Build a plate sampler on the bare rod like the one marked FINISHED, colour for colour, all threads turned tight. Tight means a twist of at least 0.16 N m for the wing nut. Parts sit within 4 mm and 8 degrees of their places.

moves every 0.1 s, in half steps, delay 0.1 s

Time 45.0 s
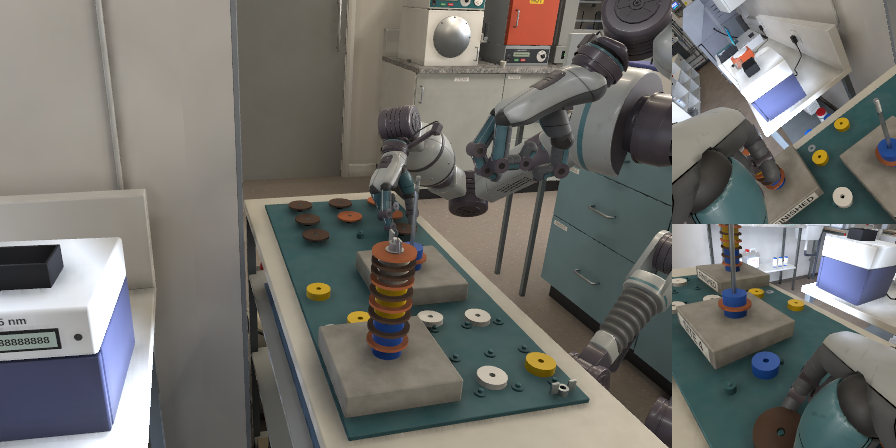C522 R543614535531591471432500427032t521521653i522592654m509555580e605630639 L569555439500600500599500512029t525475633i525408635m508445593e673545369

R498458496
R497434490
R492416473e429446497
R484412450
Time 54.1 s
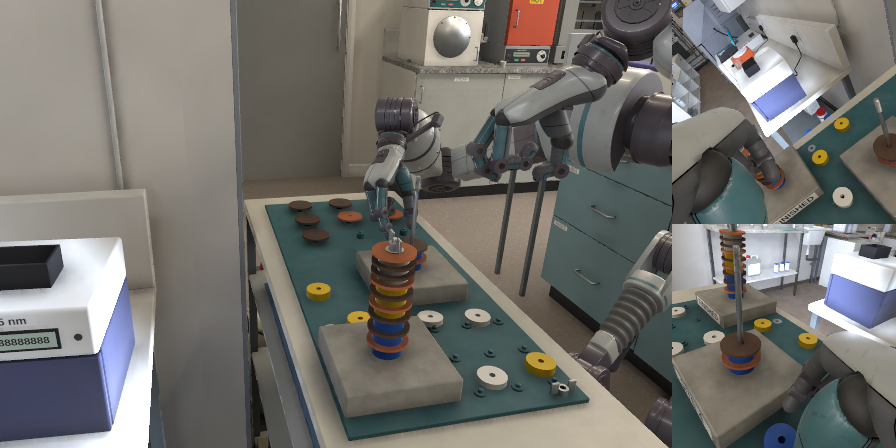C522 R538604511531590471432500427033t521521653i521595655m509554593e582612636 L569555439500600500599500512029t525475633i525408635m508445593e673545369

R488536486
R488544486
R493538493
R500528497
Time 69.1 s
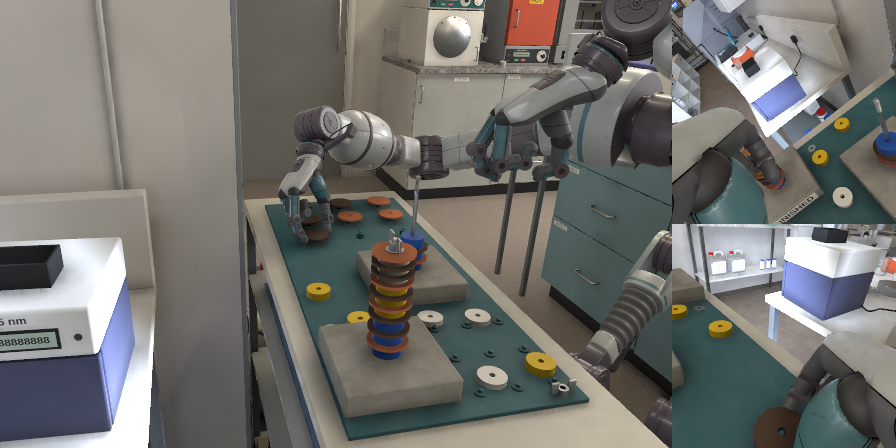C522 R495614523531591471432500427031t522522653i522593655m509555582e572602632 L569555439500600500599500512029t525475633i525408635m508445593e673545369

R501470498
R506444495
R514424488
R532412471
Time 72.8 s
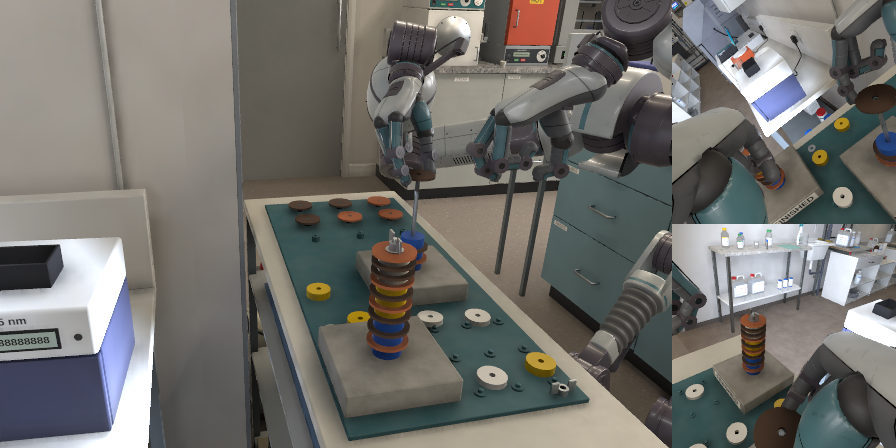C522 R539565478531590470432499427031t522522653i522593655m509555582e549590601 L569555439500600500599500512029t525475633i525408635m508445593e673545369

hold
hold
R499504502
R499512502 L496504502t500501500
R499536502 L474518509504500501500
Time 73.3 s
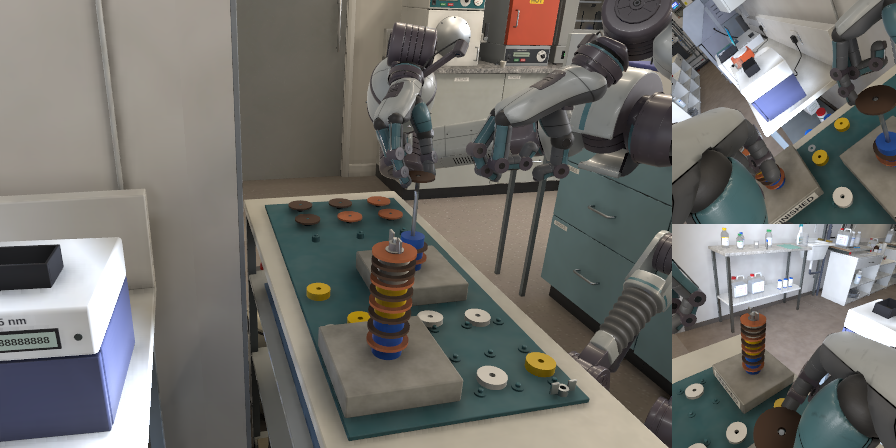C522 R539566478531590470432499427031t522522653i522593655m509555582e549591602 L569555439500600500599500512029t525475633i525408635m508445593e673545369

R500560500 L449536518509500501500
R500580500 L426552526512500504500
R498586499 L413560530514500505500
R500582500 L412562531517500504500e450548526
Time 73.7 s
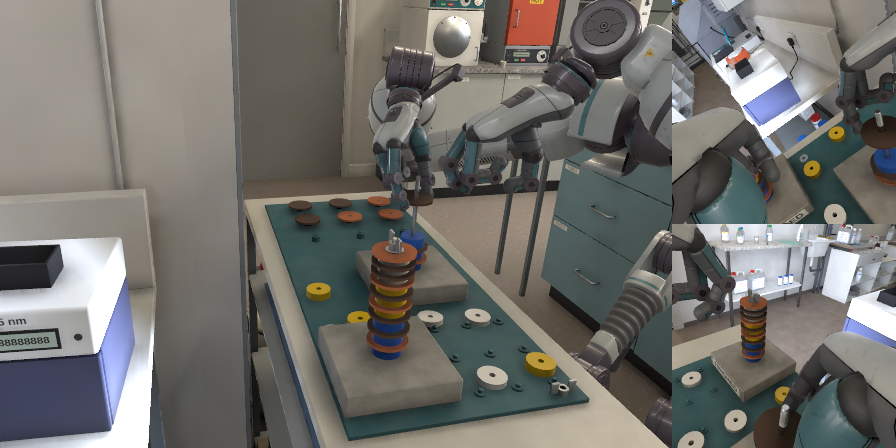C522 R539578478531590471432500427031t522522653i522593655m509555582e552595606 L558562443499600507599500512029t524476633i525408635m508445593e667550371

R500570500 L412562531517500504500e451546529
R500552500 L413560530515500506500e451548532
R500532500t501505500i500495500m500501499 L412562531515500506500e452552534
R500516500t500502500i500498500m500500499 L411562530515500506500e452552537
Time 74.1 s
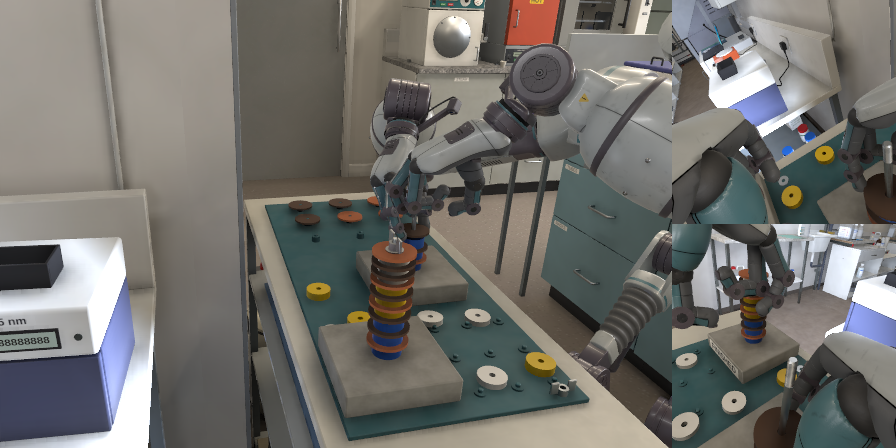C522 R539591478531590471432499427031t522522653i522593655m509555582e557599612 L540575450497598518599501512029t524476633i525408635m508445593e656559377

Rt500499500i500501500m500499500 L411564530515500506500e452552540
Rm500499501 L412564531515500506500e457552541
Rt500499500i500501500 L412564531517500507500e457552543
Rt500499500i500501500 L411562530517500507500e458548546
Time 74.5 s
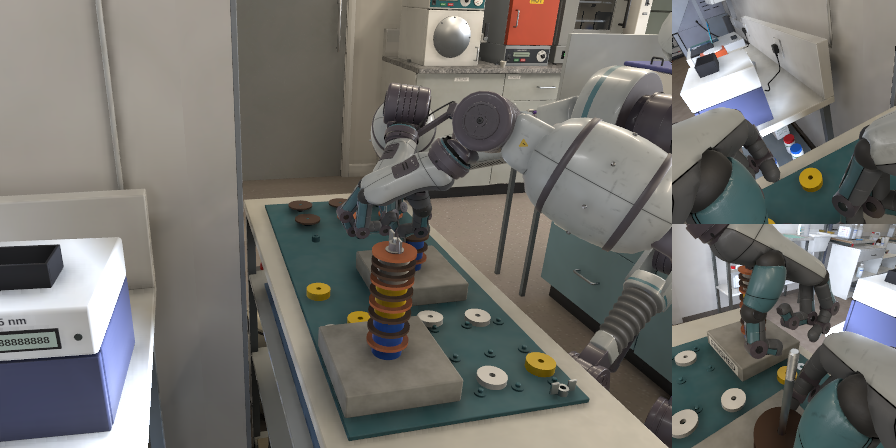C522 R539593478531590470432499427033t522521653i522594655m509554582e558600613 L522587457495596529599501512029t524476633i525408635m508445593e646569386

R498498503t500497500i500503500 L412562529515500506500
R486494512t500493500i500507500m500500503 L420562527515498506500
R473488525t500495500m500500507 L432564523514498505500
R455488544t500497500m500500508 L454564517
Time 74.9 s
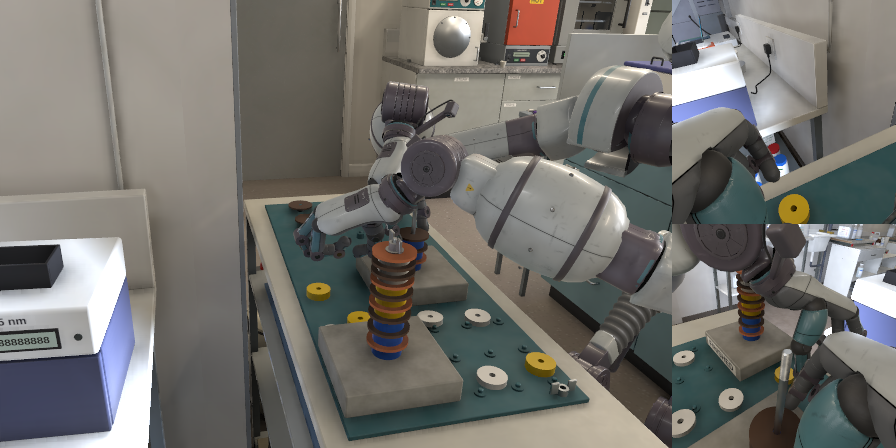C522 R536591480531590470432499427041t521515653i521601655m509554585e558599615 L503601464493591540599502512029t524476633i525408635m508445593e636581398

R446490560m500500506 L476560510
R452498576m500500504 L492540504500500503500
R465506585e541464580
R475510585e545492565
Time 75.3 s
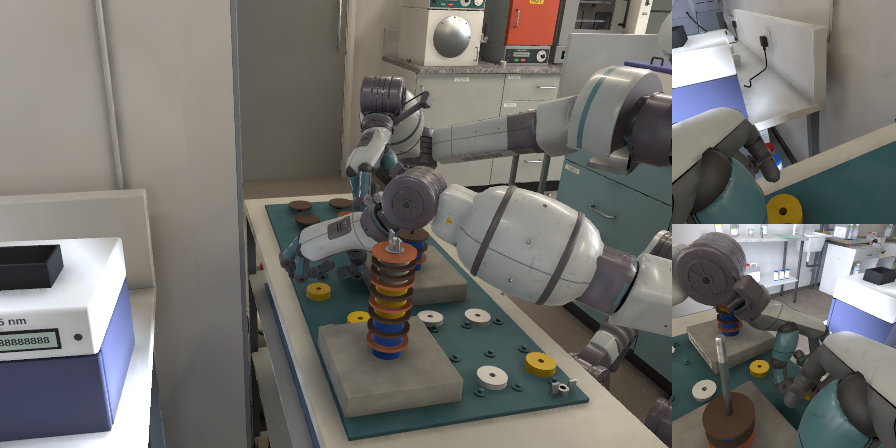C522 R527591493531590470432499427043t522514653i521601655m509554592e562594623 L500610466492591542599503512029t524476633i525408635m508445593e634585401

R483512581e543538533 L500498500
R484514579e542570510
R482516588503500500500e546564515
R480514598e549548524
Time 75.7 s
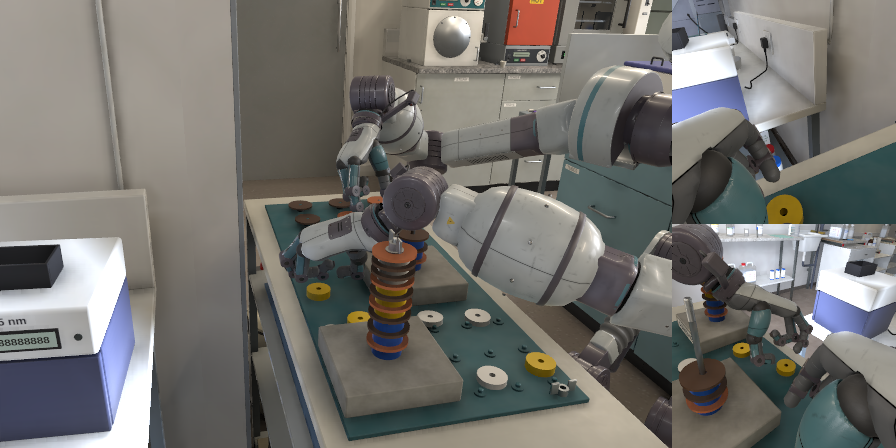C522 R523593510531590470432499427043t522514653i521601655m509554592e571599633 L500610466492591542599504512029t524476633i525408635m508445593e635586401

R481510604e548536526
R481510604e545538519
R479510603e541536514
R479512603
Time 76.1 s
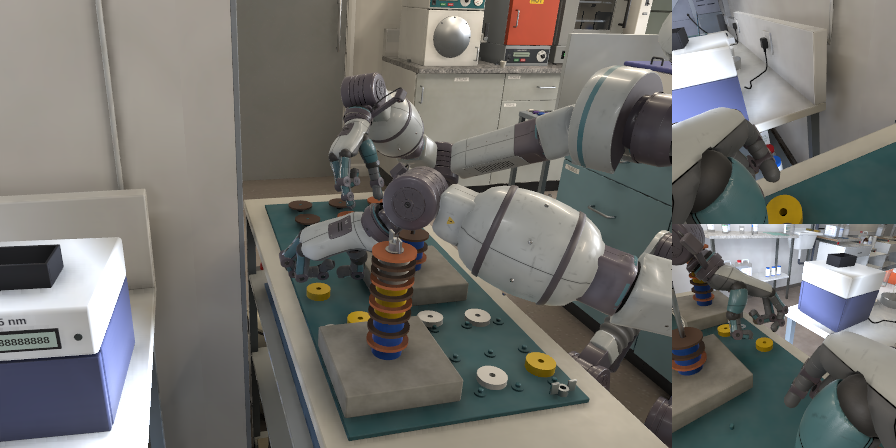C522 R520595531530590470431499427043t522514653i521602655m509554592e582609637 L500609466492591542599504512029t524476633i525408635m508445593e635586401

R479518603
R482528592e537514521
R488542562e533512519
R494546533e526516508
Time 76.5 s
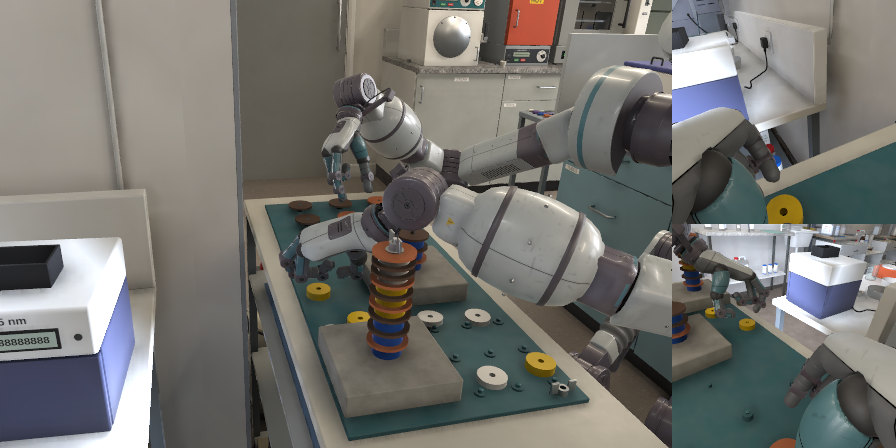C522 R516599550531590470431499427043t521514653i521602655m509554592e590615640 L500610466492591542599504512029t524476633i525408635m508445593e635586401

R499534509
hold
hold
hold
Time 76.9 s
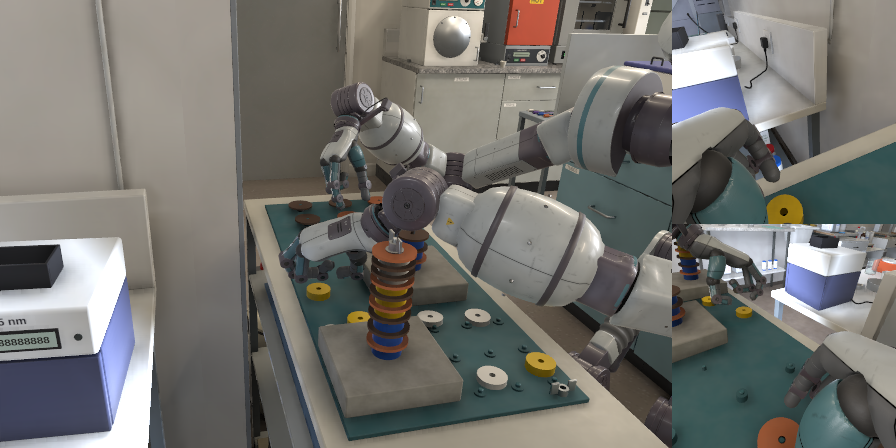C522 R516605553531590470432500427043t521514653i521602655m509554592e594618641 L500610466492591542599504512029t524476633i525408635m508445593e635586401

L493524500e498504503
L487544501
L488548499
L496532499
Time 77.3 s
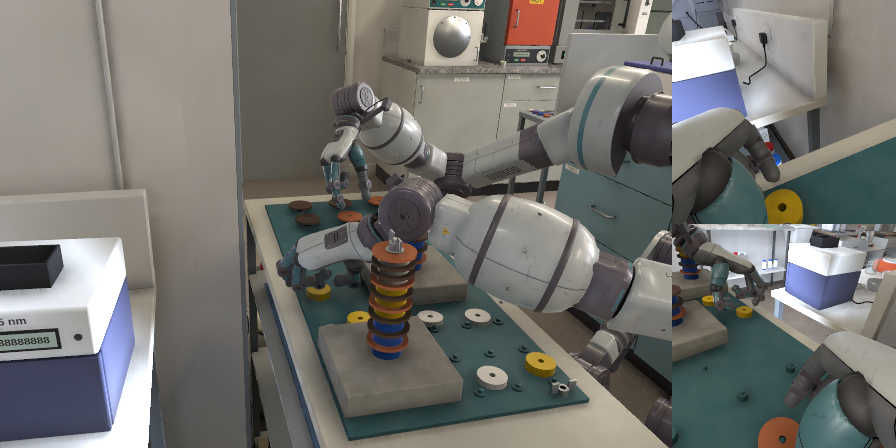C522 R516605553531591471432500427043t521514653i521602655m509554592e594618641 L498616466492591542599503512029t524476633i525408635m508445593e634588403

L501516498
hold
hold
hold
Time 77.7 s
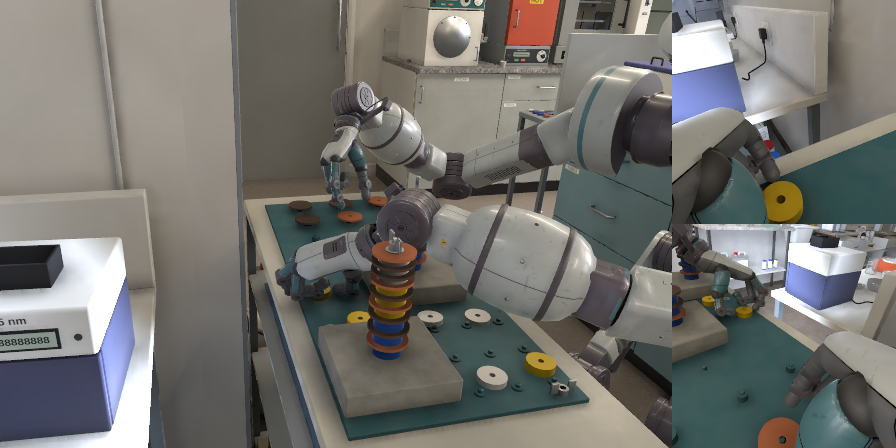C522 R516605553531591471432500427043t521514653i521602655m509554592e594618641 L498618466492591542599503512029t525476633i525408635m508445593e634589403

L500502500
L500506500t499500501
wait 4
Lt499499500i500502500
Lt499496500i500505500
